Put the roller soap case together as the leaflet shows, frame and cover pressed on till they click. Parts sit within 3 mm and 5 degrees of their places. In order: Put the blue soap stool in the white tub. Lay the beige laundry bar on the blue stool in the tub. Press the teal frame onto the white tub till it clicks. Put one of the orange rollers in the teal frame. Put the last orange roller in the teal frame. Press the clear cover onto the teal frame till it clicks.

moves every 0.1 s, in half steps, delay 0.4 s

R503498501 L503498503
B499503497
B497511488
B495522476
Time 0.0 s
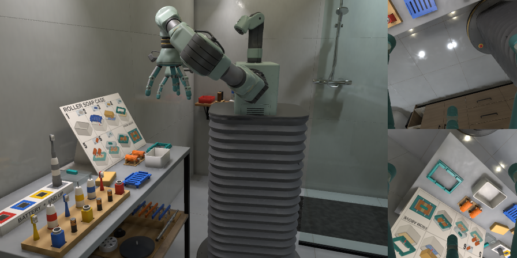C515 R478552594500600500486500401142t500418647i571541647m429541647e486511661 L479536512500600500513500599142t500582647i571459647m429459647e506503453

L504498494 B492534463
B490544453
B488553443
B488559437
B487563432
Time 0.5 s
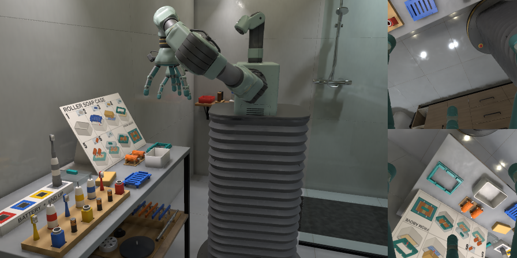C515 R479552594501600499482500402142t500418647i571541647m429541647e489511660 L477536512500600499517501599142t500582647i571459647m429459647e503503451

B487565429
B487565429
B488563432
B489558438
B490551445
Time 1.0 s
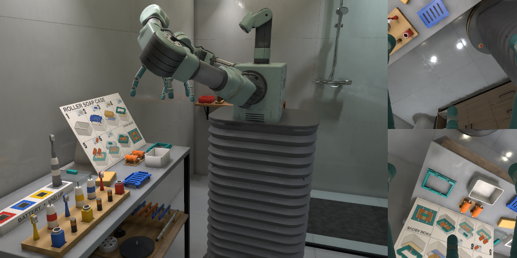C515 R485552583501600500462500407142t500418647i571541647m429541647e507511648 L467536503500600500537500593142t500582647i571459647m429459647e481503440

R504498505 B491542454
L505496507 B492532465
B495520477
B497509490
hold
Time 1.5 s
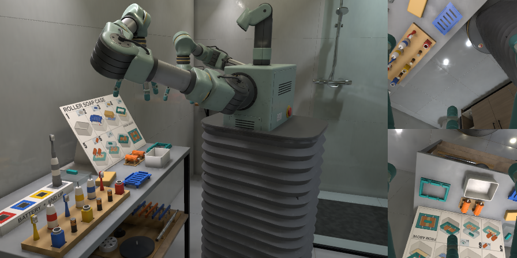C515 R489552572501600500443500418142t500418647i571541647m429541647e525511630 L453536497501600500556500583142t500582647i571459647m429459647e453503434

hold
hold
hold
hold
R519498510 L502516499500498500500t500492500i493504500m507504500
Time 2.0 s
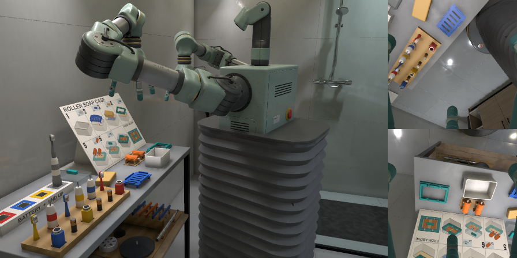C515 R490552570500600500439500421142t500418647i571541647m429541647e531511624 L450536498500600500561500579142t500582647i571459647m429459647e444503433

R541498529 L504538505500496500500t500488500i489506500m511506500
R573498555 L504574509500490500500t500489500i490506500m510506500
R599498573 L502604510500486500500t500492500i491505500m509505500
R620498588 L499630509500484500500t500494500i490506500m510506500
R634498596 L497648510500482500500t500495500i490506500m510506500
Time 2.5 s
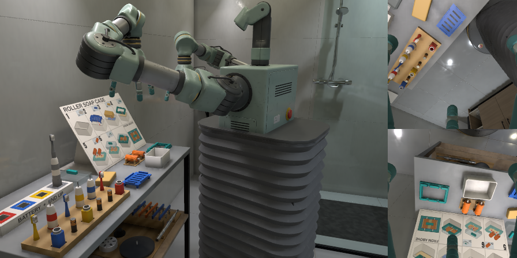C515 R491552570501600500439500421142t500418647i571541647m429541647e530510624 L450537497500600500560500580138t500577647i567462647m433462647e444504433

R640498600 L497656510501480502500t500494500i492505500m508505500
R641498602 L497658510501480502500t500493500i496502500m504502500
R642498601 L499656509501480502500t500492500i497501500m503501500
R642498601 L499650509502482499500t500499500i493504500m507504500
R641498602 L499634509502484499500t500483499i473516495m527516495
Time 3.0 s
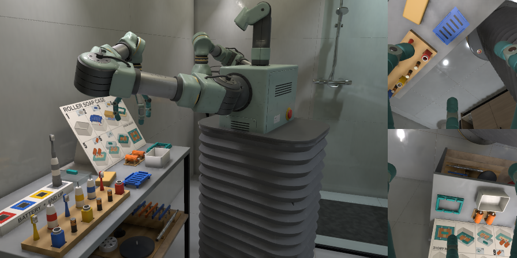C515 R514552587500600500439500421142t500418647i571541647m429541647e556513640 L449564500500600499551500586103t500563647i550471647m450471647e440518431

R637498597 L500614506502486499500t500497500i501500500m499500500
R624498587 L500586504501488502500
R606498575 L501562502501492502500t500506500i514492501m486492501
R583498558 L501536502
R559498541
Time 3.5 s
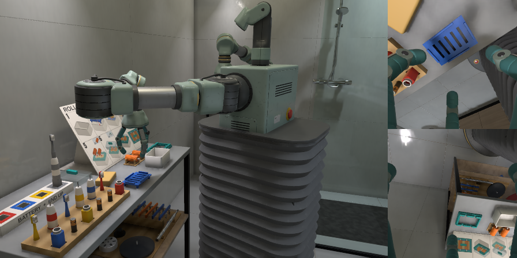C515 R539552606500600499439499421142t500418647i571541647m429541647e588515646 L448591501501600500541500591069t500550647i534481645m466481645e439530431

R535498523 L500504500
L499500498
R505498502
hold
hold
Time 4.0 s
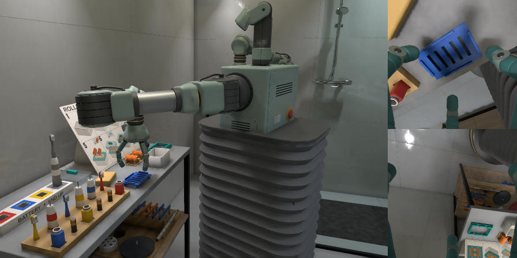C515 R557552619500600499439499421142t500418647i571541647m429541647e617520642 L448601502500600500537500593093t500554647i547473647m453473647e439537432

hold
hold
hold
R503496497 L504496499
R503494497 L504494499
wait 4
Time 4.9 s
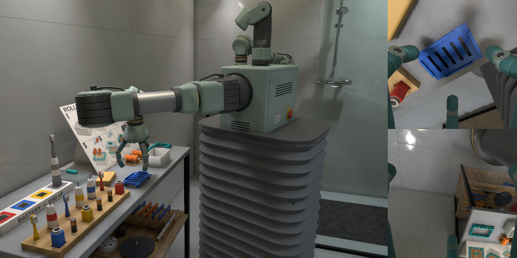C515 R558552620500600500439500421142t500418647i571541647m429541647e619520641 L448601502500600500537500593093t500554647i547473647m453473647e439537432

L500518500500496500500
L499538503500494500500
L500556504500492500500
L500562504500494500500
L501554502
R502498499 L500540500
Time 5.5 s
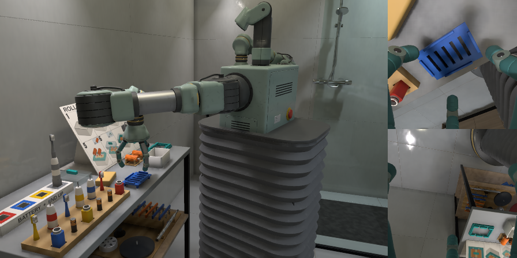C515 R558552620500600500439500421142t500418647i571541647m429541647e619520641 L448603502500600500535500594093t500554647i547473647m453473647e439538432

L502522499
hold
hold
hold
hold
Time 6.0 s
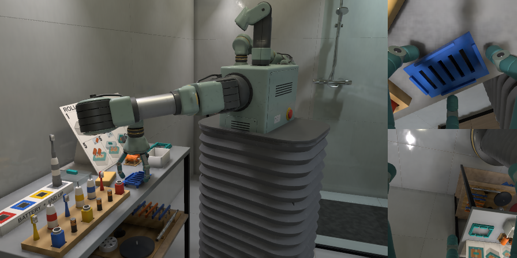C515 R558552620500600500439500421142t500418647i571541647m429541647e619520641 L448613503500600500533500594093t500554647i547473647m453473647e438542434

L499498498500498500500t500495500i496502500m504502500
L500498500
Lt500495500i496502500m504502500
Lt500495500i496503500m504503500
Li496503500m504503500
Lt500495500i496502500m504502500
Lt500495500i496502500m504502500
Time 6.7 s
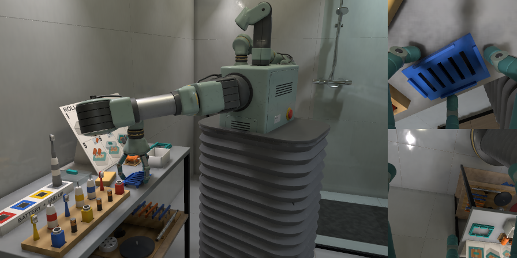C515 R558552620500600500439500421142t500418647i571541647m429541647e619520641 L448614503500600500532500595087t500551647i545474647m455474647e438543434

Lt500498500
Lt500493498i490506498m510506498
L502494499t500488497i483509496m517510496
L503478501t500487497i482510496m518510496
L504454509
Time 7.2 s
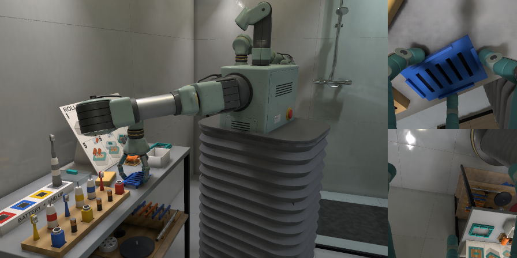C515 R558552620500600500439500421142t500418647i571541647m429541647e619520641 L448614503500600500532500595076t500545647i540477647m459477647e438543434

L510422532m518509496e483460533
L519398559500498500500
L531394595500494500500
L542406623500492500500
L548440645500492500500
L551472652500492500500
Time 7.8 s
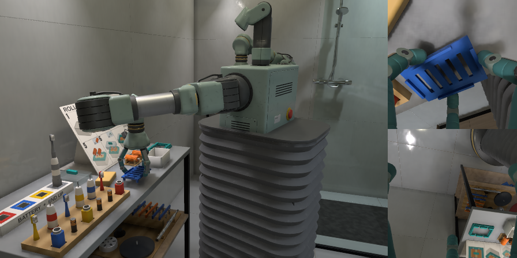C515 R558552620500600500439500421142t500418647i571541647m429541647e619520641 L448607506500600500532500595073t500543646i539478646m460478646e437540435

L547500643500492500500i482508496
L542514625500492500500
L533516595
L524512568
L515508537503498501500
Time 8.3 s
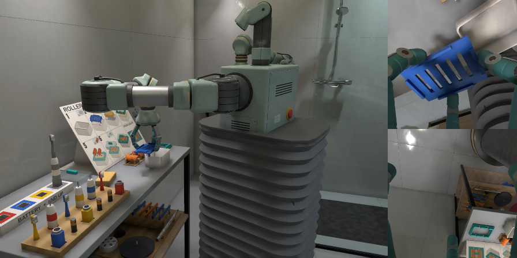C515 R558552620500600500439500421142t500418647i571541647m429541647e619520641 L457593534500600500527500596073t500543646i539478646m460478646e430534469

hold
hold
L499498498
Li482507496m519508496
hold
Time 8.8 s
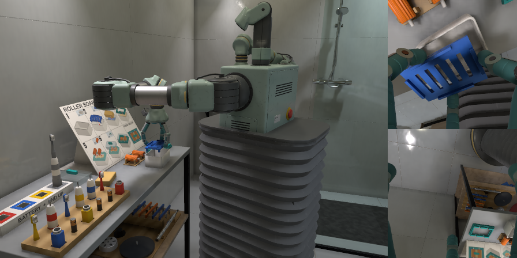C515 R559552620500600499439500421142t500418647i571541647m429541647e619520641 L462596548500600500524500597073t500543646i539478646m460478646e431536484

hold
hold
L499498496
hold
hold
L500498496
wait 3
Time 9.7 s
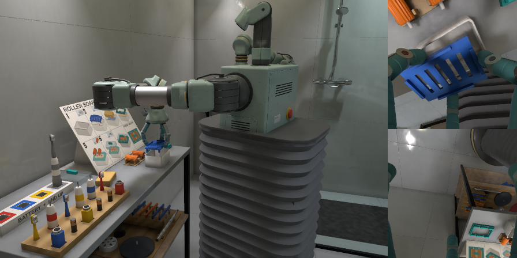C515 R559552620500600499439500421142t500418647i571541647m429541647e620520641 L462596548500600500524500597073t500543646i539478646m461478646e431536485

L501506508499500498500
L500516517
L501526519
L501528513
L500528504i481507496m519507496
L500524500500498500500
L501516497
hold
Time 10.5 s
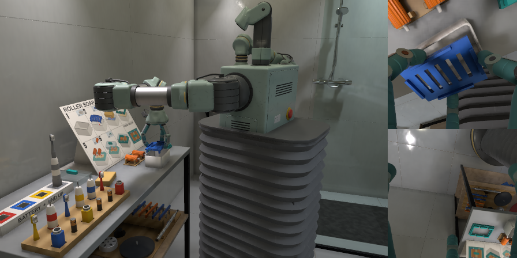C515 R559552620500600499439500421142t500418647i571541647m429541647e620520641 L462599551500600500524500597073t500543646i539478646m461478646e432538487

hold
hold
hold
Lt500495500i490503499m510504499
Lt500501500i500500501m500500501
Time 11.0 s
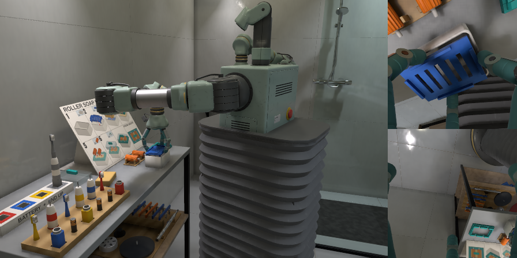C515 R558552620500600499439500421142t500418647i571541647m429541647e619520641 L462603551501600500523500597073t500543646i539478646m461477646e432540487

Lt500501500i501499500m499499500
L499496498t500503500i502499500m498499500
L499494498t500503499i503499499m497498499
L499490498t500506500i504498500m496498500
L501484497i502498500m498499500
L498478494i501499500
L489474483
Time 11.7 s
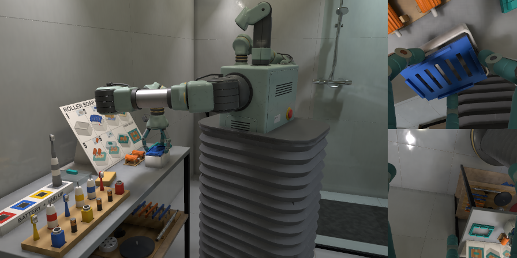C515 R559552620500600499439500421142t500418647i571541647m429541647e620520641 L462603551501600500523500597078t500545646i541476647m458476647e432540487

L472476468500498500500
L450482442500494500500
L429492418500490500500
L411500397500488500500
L399506385500486500500
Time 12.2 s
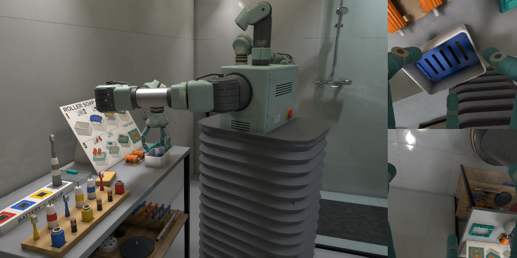C515 R559552620500600499439500421142t500418647i571541647m429541647e620520641 L461600551500600500523500597086t500550646i544475646m456475647e432539487

L393510381500486500500
L393512379500486500500
L393512381500486500500
L399510385501488502500
L408510396501488502500
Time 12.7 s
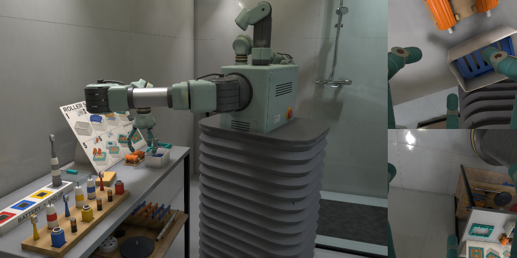C515 R558552620500600499439500421142t500418647i571541647m429541647e619520641 L447599536501600500517500598086t500550646i544475646m456475647e430536468

L423508412499490503500
L441506431498492501500
L457504450
L476500471
hold
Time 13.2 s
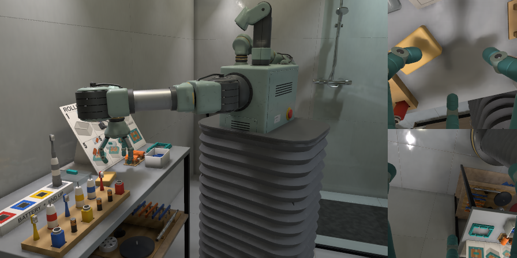C515 R558552620500600499439500421142t500418647i571541647m429541647e620520641 L426601513501600500508500600086t500550646i544475646m456475647e434536443

hold
hold
L502498499
hold
hold
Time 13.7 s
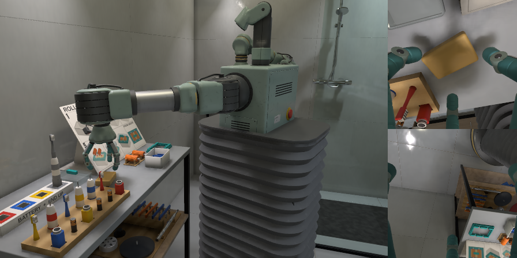C515 R558552620500600500439500421142t500418647i571541647m429541647e619520641 L418603503501600500505500600086t500550646i544475646m456475647e437536436

hold
L503498501
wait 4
L504514500501498502500
L504530500
L505548502503496501500
L503552501
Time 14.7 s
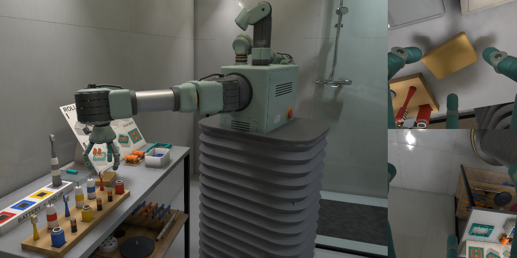C515 R558552620500600500439500421142t500418647i571541647m429541647e619520641 L418603503500600499505501600086t500550646i544475646m456475647e437536436

L503546501
L502536499
hold
hold
L502500499
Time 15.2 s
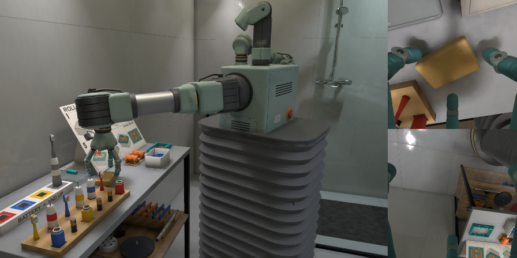C515 R558552620500600500439500421142t500418647i571541647m429541647e619520641 L418610504500600500503500600086t500550646i544475646m456475647e437539436

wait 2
L502498499498500501500t500495500i496503500m504502500
hold
Lt500495500i496502500m504502500
Lt500495500i496502500m504502500
Lt500495500i496502500m504502500
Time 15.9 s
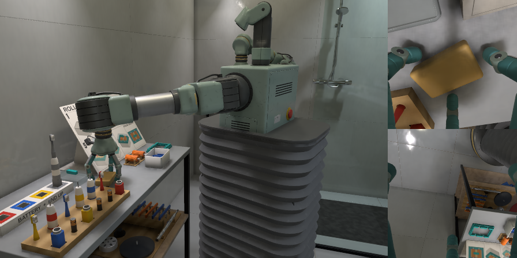C515 R558552620500600500439500421142t500418647i571541647m429541647e619520641 L418614504500600501503499600086t500550646i544475646m456475647e437541437

Lt500495500i496502500m504502500
Lt500495500i496502500m504503500
Lt500495500i496502500m504503500
Lt500495500i496502500m504503500
Lt500495500i496502500m505502500
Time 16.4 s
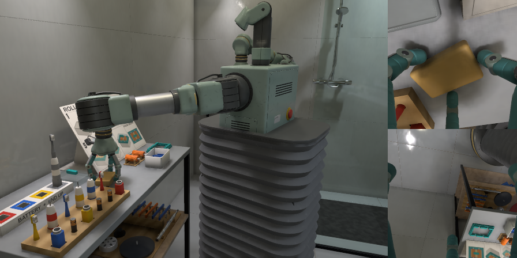C515 R558552620500600500439500421142t500418647i571541647m429541647e619520641 L418614504500600500503500600072t500543646i538478646m461478647e437541437

Lt500501500i499500500m505502500
Lt500497499i495503499m505502499
Lt500492498i489506497m510506497
L502496499t500488497i485508495m514508495
L505478502i485508496
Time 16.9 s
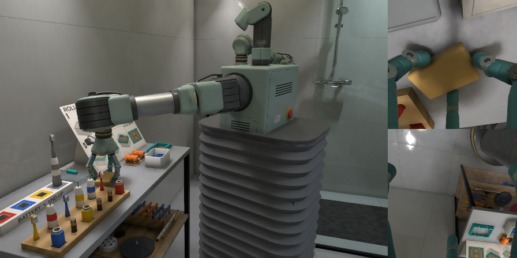C515 R558552620500600500439500421142t500418647i571541647m429541647e619520641 L418614504500600500503500600060t500536647i534481647m466481647e437541437

L512454508500502500500t500491498m514506496
L531424529500504500500t500492498
L551402553500508500500i485506496m515506496
L576400580500512500500
L594408599500514500500
L610434612499516498500
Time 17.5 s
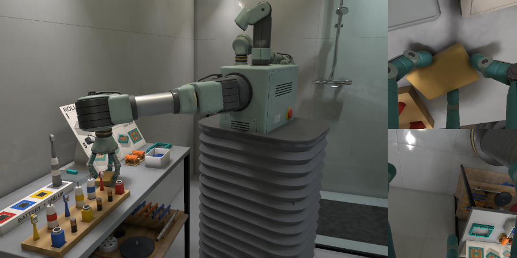C515 R558552620500600500439500421142t500418647i571541647m429541647e619520641 L419612504500600500503500600055t500533646i533482646m468483646e437540437

L618460621499516498500
L621486623499518498500
L618502621500518500500i485505496m515505496
L607510611500516500500
L595514596500514500500
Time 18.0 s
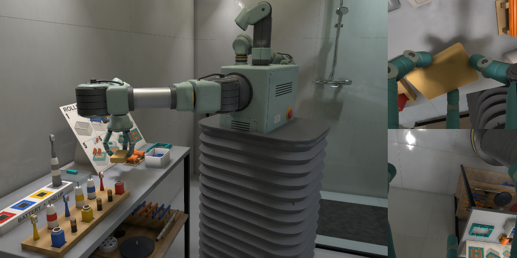C515 R558552620500600500439500421142t500418647i571541647m429541647e619520641 L433595519500600500510500599055t500533646i533482646m468483646e433533449

L573512572502510499500
L554510550502508499500
L531504529i484505496m516504496
L515502511
hold
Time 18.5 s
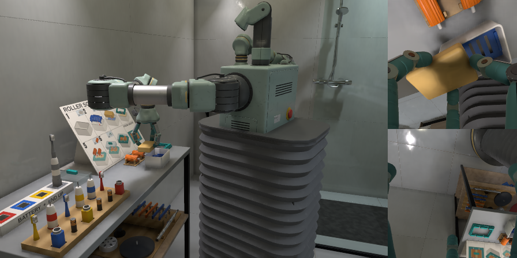C515 R558552620500600499439500421142t500418647i571541647m429541647e619520641 L455594543500600499522501598055t500533646i533482646m468482646e431534477

hold
hold
hold
hold
hold
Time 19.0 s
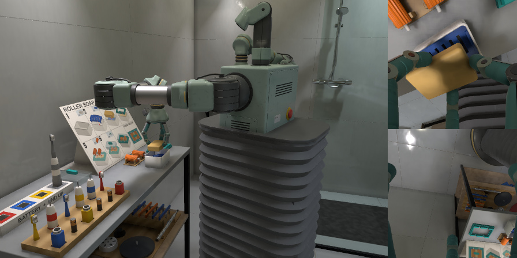C515 R559552620500600499439500421142t500418647i571541647m429541647e619520641 L462596550500600500525500597055t500532646i533481646m468482646e432536487

L499496496
hold
hold
Lt500494498i483504495m516504496
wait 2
L503510501499496498500i484504496m516504496
L502520506499494498500
L502530506499494496500t500495499
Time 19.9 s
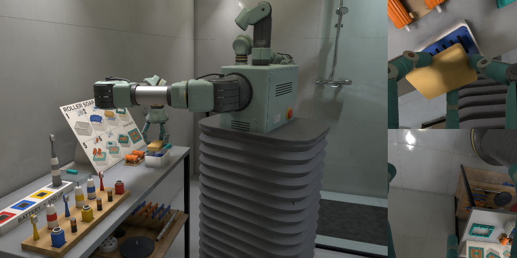C515 R558552620500600499439500421142t500418647i571541647m429541647e620520641 L462596550500600500525500597055t500532646i532481646m468481646e432536486

L501528504
L502524499
L501520497
L501512497t500496498
L501506497m517503495
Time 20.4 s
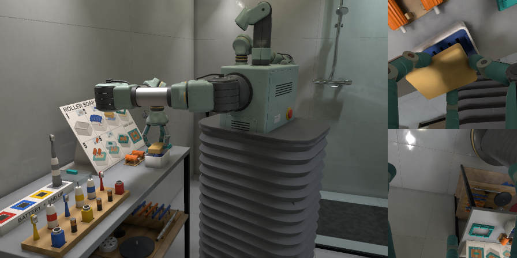C515 R558552620500600499439500421142t500418647i571541647m429541647e620520641 L462600551502600499523501597055t500532646i532480646m468481646e432539487

Lm517503496
Lt500496499
Lm516503496
hold
Lt500498499i492502498m508502498
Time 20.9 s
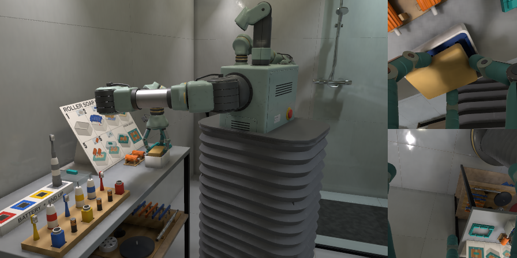C515 R559552620500600499439500421142t500418647i571541647m429541647e620520641 L462603551502600499522501597055t500532645i532481646m468481646e432541487

Lt500500499i500500501m501500500
Lt500502500i501499500m499499500
Lt500503500i502499500m498499500
L501494497t500504501i502498500m497498500
L500492496t500513501i509495500m491495500
L501488497t500518501i512493500m487493500
L499482498t500515501i510495500m490495500
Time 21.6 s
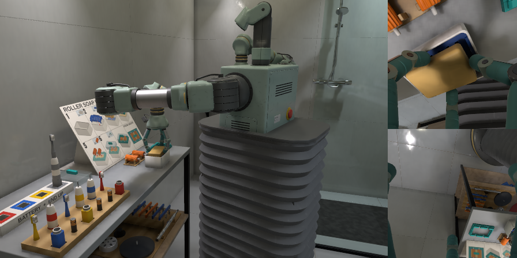C515 R559552620500600499439500421142t500418647i571541647m429541647e620520641 L462603551502600499522501597058t500533645i534480647m467480647e432541487

L499468498
L501452497t500503500
L501440497
L500440496t500501500
L500452496
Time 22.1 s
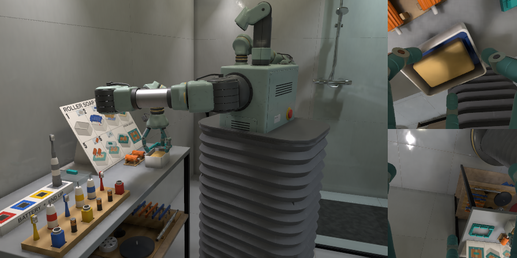C515 R559552620500600499439500421142t500418647i571541647m429541647e620520641 L462602551502600499522501597087t500551646i545474647m455474647e432540487

hold
L501486497
hold
hold
hold
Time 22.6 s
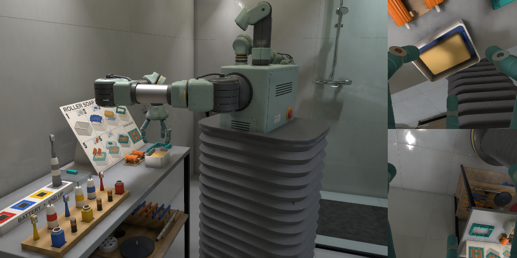C515 R559552620500600499439500421142t500418647i571541647m429541647e620520641 L462592551502600499522501597092t500554647i547473647m454473647e432533487

L500502496t500496500i497502500m503502500
L500506494503500501500t500488500i490506500m510506500
L500510494t500488500m510506500
L499512492t500488500i490506500m510506500
L499512492t500488500i489506500m511506500
L499512492t500488500i489506500m511506500
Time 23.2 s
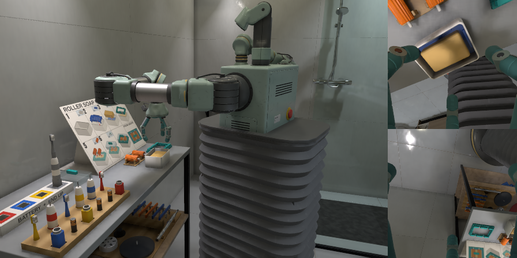C515 R558552620500600499439500421142t500418647i571541647m429541647e619520641 L462591551502600499522501597091t500553647i546473647m454473647e432532487

L500510494t500487500i489507500m511506500
L502510493t500495500i495503500m505503500
L502510493t500495499i493504498m506504498
L501512491501502502500t500496500i496502500m503502500
L499512492t500497499i496502499m504502499
